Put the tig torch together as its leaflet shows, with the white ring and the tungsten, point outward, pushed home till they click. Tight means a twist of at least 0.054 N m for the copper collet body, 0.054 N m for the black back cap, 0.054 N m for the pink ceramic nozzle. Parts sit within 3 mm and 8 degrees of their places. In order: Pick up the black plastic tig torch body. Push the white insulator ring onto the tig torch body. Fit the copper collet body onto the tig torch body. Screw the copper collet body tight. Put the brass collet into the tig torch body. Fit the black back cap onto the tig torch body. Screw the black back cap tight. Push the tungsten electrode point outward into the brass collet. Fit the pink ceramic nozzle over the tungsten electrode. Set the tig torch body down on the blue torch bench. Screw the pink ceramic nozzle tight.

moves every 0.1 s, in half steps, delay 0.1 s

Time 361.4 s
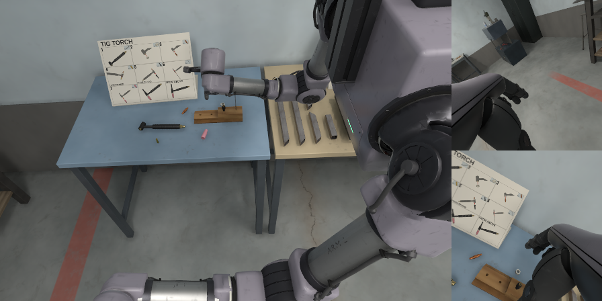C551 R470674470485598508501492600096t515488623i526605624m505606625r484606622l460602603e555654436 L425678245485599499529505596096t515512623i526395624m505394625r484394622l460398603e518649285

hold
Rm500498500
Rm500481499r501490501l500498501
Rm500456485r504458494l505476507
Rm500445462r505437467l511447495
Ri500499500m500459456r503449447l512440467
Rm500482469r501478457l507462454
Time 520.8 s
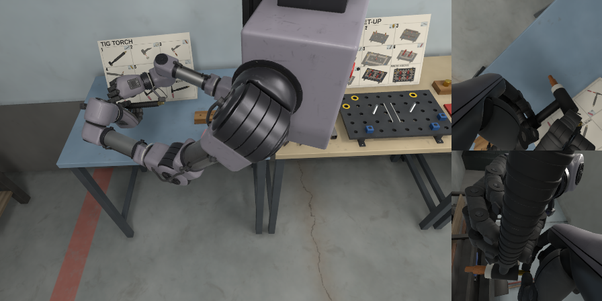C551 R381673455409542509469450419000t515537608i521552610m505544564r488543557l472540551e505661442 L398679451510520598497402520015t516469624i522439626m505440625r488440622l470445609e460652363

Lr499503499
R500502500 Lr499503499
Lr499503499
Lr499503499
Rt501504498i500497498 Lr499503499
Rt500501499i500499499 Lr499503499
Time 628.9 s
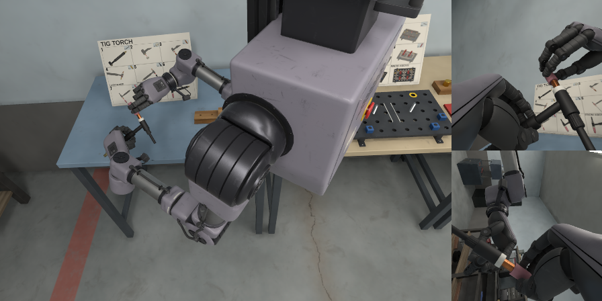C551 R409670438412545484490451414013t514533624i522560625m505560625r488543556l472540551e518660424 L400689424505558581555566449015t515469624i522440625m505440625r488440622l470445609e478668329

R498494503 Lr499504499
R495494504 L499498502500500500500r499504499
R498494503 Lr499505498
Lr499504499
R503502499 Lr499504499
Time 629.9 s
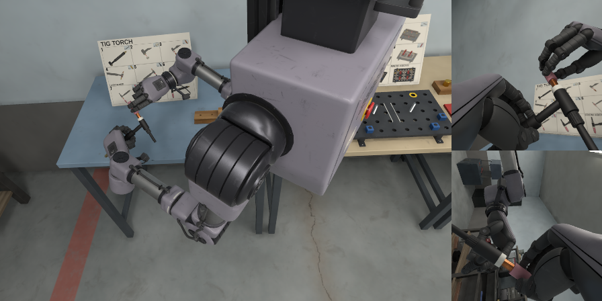C551 R409669439412545484490451414013t515533624i522560625m505560625r488543556l472540551e518660425 L400689425505558581555566449015t515469624i522440626m505440625r488440622l470445609e478668330

Lr499503499
R499498497 Lr499504499
R497500498 Lr499504499
Lr499504499
R500500500 Lr499504499
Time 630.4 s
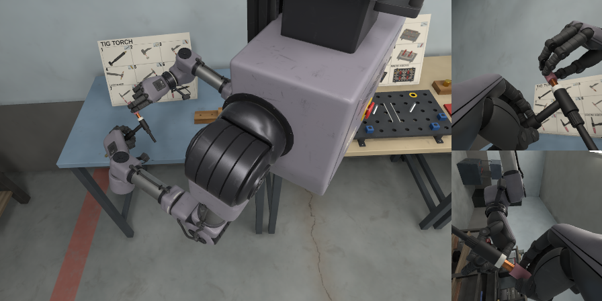C551 R409669438412545484490451414013t515533624i522560625m505560625r488543556l472540551e518660424 L400689425505558581555566449015t515469624i522440626m505440625r488440622l470445609e478668330

R502502501 Lr499504498
R503504499 Lr499505498
R504504498 Lr499504499
R501502498 Lr499503499
Rt503521493m500492497 Lr499504499
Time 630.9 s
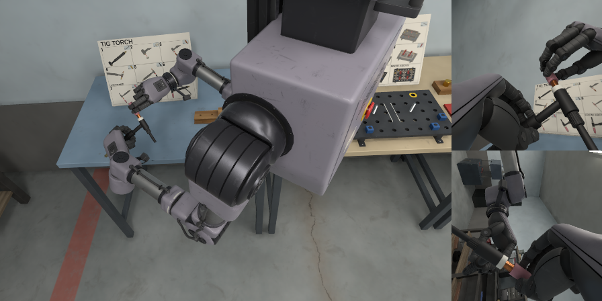C551 R409670438412545484490451414013t515533624i522560625m505560625r488543556l472540551e519660424 L400689425505558581555566449015t515469624i522440626m505440625r488440622l470445609e478668330

Lr499504499
Lr499504499
R501500498 Lr499504498
R501502498 Lr499505498
R502506497 Lr499504498
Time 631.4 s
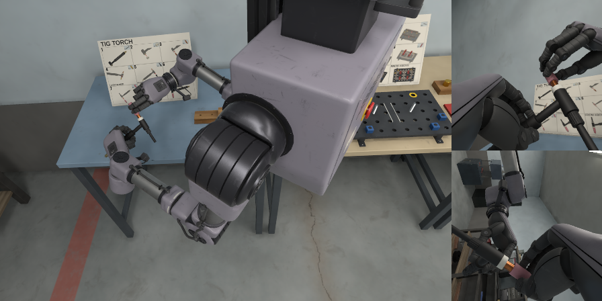C551 R409670438412545484490451414013t515533624i522561625m505561625r488543556l472540551e519660424 L400689425505558581555566449015t515469624i522440626m505440625r488440622l470445609e478668330

R505506496 Lr499504499
R505506496 Lr499503499
R502506497 Lr499503499
R501504498 Lr499504499
R501504498 Lr499504499
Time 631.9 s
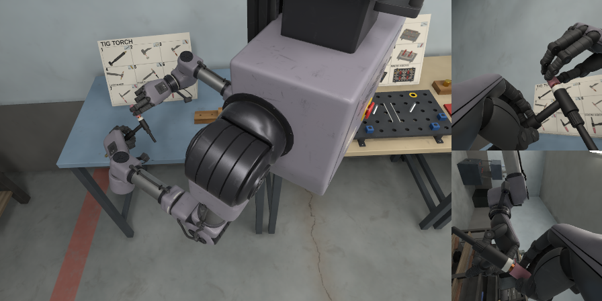C551 R410671437412545484490451414013t515533624i522561625m505561625r488543556l472540551e520661423 L400689425505558581555566449015t515469624i522440626m505440625r488440622l470445609e478668330

R503502499 Lr499504499
Lr499504499
L500498500r499504498
Lr499505498
Lr499504499
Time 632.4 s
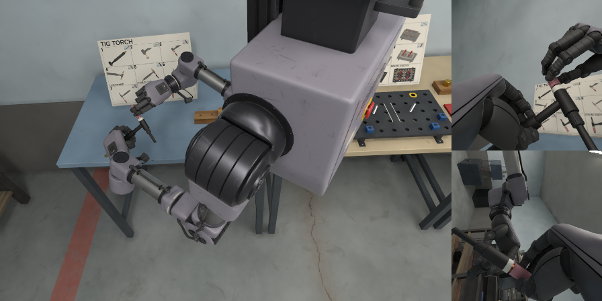C551 R410672437412545484490451414013t515533624i522561625m505561625r488543556l472540551e520661423 L400689425505558581555566449015t515469624i522440626m505440625r488440622l470445609e478668330

Rt501511497i500495498m500495498 Lr499504499
Rt500501500i500499500m500499500 Lr499504499
R497498501t500499500i500501500m500501500 Lr499504498
Lr499504499
Rt500500499i500501500m500501500 Lr499504499
R500500500t500500499i500501500m500502500 Lr499503499
R503500499t500495500i500505500m500505500 Lr499504499
